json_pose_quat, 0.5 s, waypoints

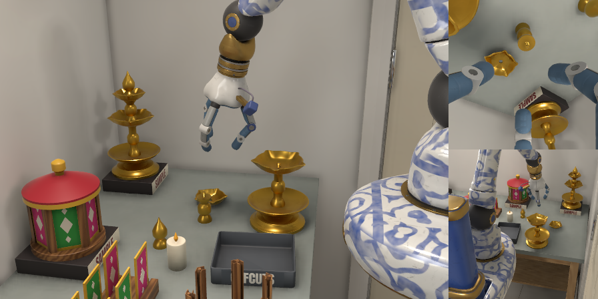R 495 -126 192, 23 -7 -97, 95 22 21, 57, tips 0 -39 147, 30 18 146, -30 18 147. Base. Camera 237 842 555, 23 -91 -36, -97 -24 -2
{"arm": {"position": [0.495, -0.126, 0.192], "rotation": [0.113, 0.621, 0.774, 0.047], "gripper": 0.057, "thumb": [0.000, -0.039, 0.147], "index": [0.030, 0.018, 0.146], "middle": [-0.030, 0.018, 0.147]}, "base": [0.000, 0.000, 0.000]}

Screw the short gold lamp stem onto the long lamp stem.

{"arm": {"position": [0.520, -0.121, 0.129], "rotation": [0.005, 0.531, 0.847, 0.001], "gripper": 0.055, "thumb": [0.000, -0.036, 0.146], "middle": [-0.030, 0.018, 0.146]}}
